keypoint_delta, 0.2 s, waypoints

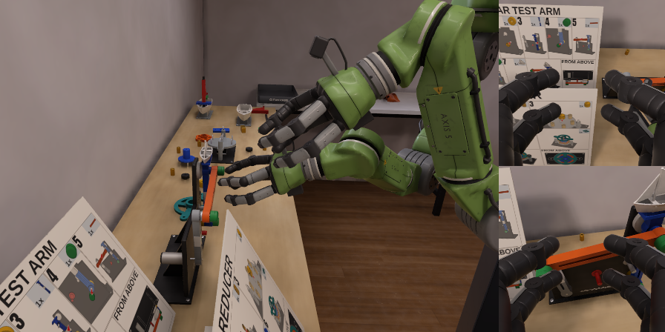R -26 325 672, -92 35 17, 17 -1 98, 39, tips 18 -27 147, 18 28 146, -18 28 147, -18 -28 146. L 42 179 508, -79 61 2, 2 0 100, 40, tips 18 28 146, 18 -28 147, -18 -28 146, -18 27 146. Base. Camera 1375, 1 39 92, 100 -3 0

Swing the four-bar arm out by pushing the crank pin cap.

R488527462496492498499493507t500500500i500500500m500500500r500500500 L500500500500500504500500495t500500500i500500500m500500500r500500500 B500500500
